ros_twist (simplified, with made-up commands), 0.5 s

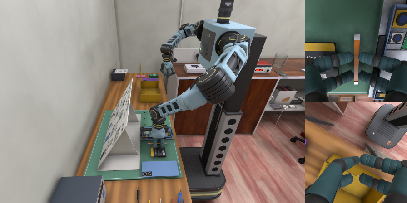R 271 -291 141, -12 -7 -99, -51 86 0, 0, tips 1 0 133, 19 13 106, -19 13 105, -19 -12 105. L 392 298 7, 0 0 -100, 1 -100 0, 6, tips 19 11 109, 19 -11 109, -19 -11 109, -19 11 109. Base. Camera 458 913 676, -5 -84 -54, -100 5 2

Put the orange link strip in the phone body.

right_twist: {linear: {x: 0.000, y: 0.000, z: 0.000}, angular: {x: 0.00, y: 0.00, z: 0.00}}
right_gripper: {position: 0.000}
right_thumb: {thumb_x: 0.000, thumb_y: 0.000, thumb_z: 0.000}
right_index: {index_x: 0.000, index_y: 0.000, index_z: 0.000}
right_middle: {middle_x: 0.000, middle_y: 0.000, middle_z: 0.000}
right_ring: {ring_x: 0.000, ring_y: 0.000, ring_z: 0.000}
left_twist: {linear: {x: 0.000, y: 0.000, z: 0.000}, angular: {x: 0.00, y: 0.00, z: 0.00}}
left_gripper: {position: 0.000}
left_thumb: {thumb_x: 0.000, thumb_y: -0.012, thumb_z: 0.000}
left_index: {index_x: 0.000, index_y: 0.010, index_z: 0.000}
left_middle: {middle_x: 0.000, middle_y: 0.011, middle_z: 0.000}
left_ring: {ring_x: 0.000, ring_y: -0.011, ring_z: 0.000}
cmd_vel: {linear: {x: 0.000, y: 0.000}, angular: {z: 0.000}}
